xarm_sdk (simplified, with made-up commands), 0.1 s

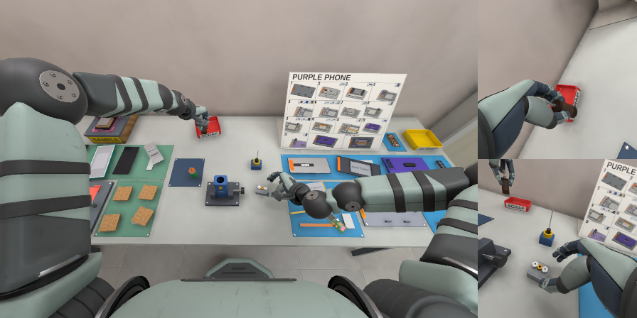R 407 -111 48, 11 55 -83, 98 -20 0, 46, tips 13 10 105, 20 69 106, 5 68 105, -8 34 55. L 636 140 115, -1 0 -100, -95 33 1, 16, tips 13 -27 104, 20 -55 105, 5 -56 105, -8 -36 47. Base. Head 0 55. Camera 127 -1 621, 57 0 -82, 0 -100 0
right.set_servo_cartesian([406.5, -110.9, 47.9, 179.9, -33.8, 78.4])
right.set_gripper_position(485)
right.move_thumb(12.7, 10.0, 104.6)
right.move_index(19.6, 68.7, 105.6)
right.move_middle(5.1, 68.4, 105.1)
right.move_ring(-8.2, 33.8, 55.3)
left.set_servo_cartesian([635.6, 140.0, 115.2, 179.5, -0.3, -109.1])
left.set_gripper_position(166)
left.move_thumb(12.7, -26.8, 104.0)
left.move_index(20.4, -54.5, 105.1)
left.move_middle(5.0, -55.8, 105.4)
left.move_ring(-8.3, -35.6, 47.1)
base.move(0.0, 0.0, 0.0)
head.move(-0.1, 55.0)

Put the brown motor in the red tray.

right.set_servo_cartesian([406.4, -111.1, 47.9, 179.9, -33.8, 78.4])
right.set_gripper_position(483)
right.move_thumb(12.9, 10.1, 103.8)
right.move_index(19.6, 68.6, 105.6)
right.move_middle(5.0, 68.6, 105.1)
right.move_ring(-8.2, 34.3, 55.9)
left.set_servo_cartesian([677.1, 155.3, 100.3, 179.9, -0.1, -104.6])
left.set_gripper_position(12)
left.move_thumb(15.5, -51.1, 93.2)
left.move_index(18.3, -41.5, 100.2)
left.move_middle(4.4, -42.7, 99.4)
left.move_ring(-8.3, -35.6, 47.0)
head.move(0.0, 55.0)
